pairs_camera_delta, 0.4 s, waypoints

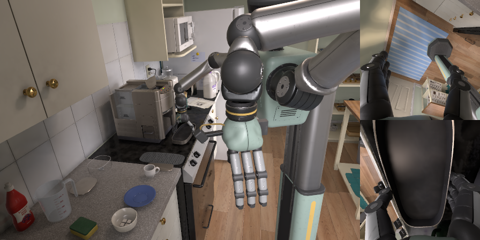R 27 84 1674, 10 91 40, -94 -5 34, 109, tips 0 -65 145, 23 62 147, 0 62 147, -23 62 147. L 133 125 542, 9 91 41, -7 -40 91, 126, tips 0 76 145, 23 -74 147, 0 -74 147, -23 -74 147. Base. Camera 790, -9 -91 -41

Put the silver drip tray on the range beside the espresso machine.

R: position x=+0 y=+4 z=+1 grip=-15 thumb thumb_x=+0 thumb_y=+21 thumb_z=+3 index index_x=+0 index_y=-12 index_z=+2 middle middle_x=+0 middle_y=-13 middle_z=+2 ring ring_x=+0 ring_y=-13 ring_z=+2 | L: position x=+0 y=+0 z=+0 | base forward=+0 left=+0 turn_left=+0.0
